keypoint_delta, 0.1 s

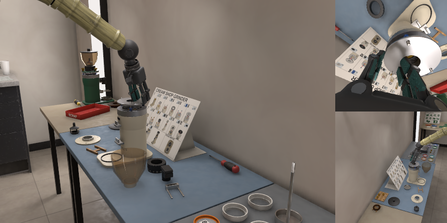R -124 305 1331, 17 94 30, -87 -1 50, 43. Base. Camera 594, 0 27 96, 100 1 0

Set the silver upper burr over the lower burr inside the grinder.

R500507500490501503507501494 B500500500
